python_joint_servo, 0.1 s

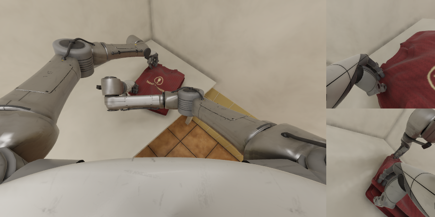R joints 58 -7 -77 77 19 -101 107, 556 205 82, -1 1 -100, 95 -31 -1, 41, tips 14 23 134, 25 80 135, 6 80 135, -11 79 131. L joints 75 27 -90 56 90 -31 2, 818 75 81, -1 1 -100, -73 68 2, 18, tips 16 -34 135, 25 -68 136, 6 -68 135, -11 -68 131. Torso joints 794. Base. Head 0 60. Camera 121 1 675, 49 0 -87, 0 -100 0
right.servo_j([1.016, -0.119, -1.341, 1.343, 0.325, -1.764, 1.868])
right.gripper.move(0.041)
right.move_thumb(0.014, 0.023, 0.134)
right.move_index(0.025, 0.080, 0.135)
right.move_middle(0.006, 0.080, 0.135)
right.move_ring(-0.011, 0.079, 0.131)
left.servo_j([1.311, 0.476, -1.573, 0.983, 1.577, -0.545, 0.030])
left.gripper.move(0.018)
left.move_thumb(0.016, -0.034, 0.135)
left.move_index(0.025, -0.068, 0.136)
left.move_middle(0.006, -0.068, 0.135)
left.move_ring(-0.011, -0.068, 0.131)
torso.move(0.794)
base.move(0.000, 0.000, 0.000)
head.move(0.001, 1.052)

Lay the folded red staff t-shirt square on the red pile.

right.servo_j([1.014, -0.125, -1.340, 1.340, 0.330, -1.766, 1.868])
right.gripper.move(0.039)
right.move_index(0.025, 0.077, 0.135)
right.move_middle(0.006, 0.078, 0.135)
left.servo_j([1.305, 0.471, -1.571, 0.975, 1.580, -0.540, 0.020])
left.move_thumb(0.016, -0.033, 0.134)
head.move(0.000, 1.052)
